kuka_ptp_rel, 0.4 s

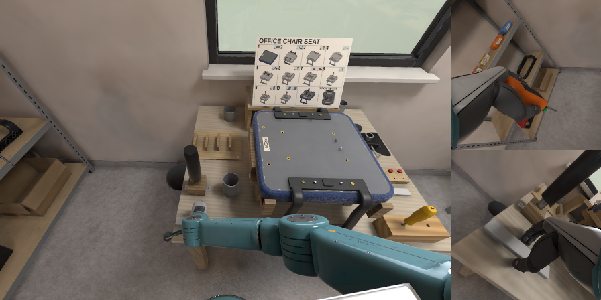R joints 39 -6 -89 52 -2 -64 97, 424 41 17, 0 0 -100, 99 -15 0, 45, tips 15 17 124, 24 77 126, 6 77 125. L joints 94 58 -90 56 59 -66 51, 583 599 401, -2 5 -100, -67 -74 -2, 35, tips 22 -20 124, 23 -71 125, 6 -69 125. Torso joints 392. Base. Camera 120 -11 746, 66 -9 -75, -14 -99 0

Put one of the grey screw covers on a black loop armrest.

R: PTP_REL {A1 -0.08, A2 -0.28, A3 -0.03, A4 -0.66, A5 -0.09, A6 0.37, A7 0.09}
R: GRIP(42.3)
R: SET_thumb({thumb_x -0.1, thumb_y 2.5, thumb_z 0.5})
R: SET_index({index_x -0.5, index_y -2.2, index_z 0.2})
R: SET_middle({middle_x 0.0, middle_y -2.9, middle_z -0.3})
L: GRIP(19.9)
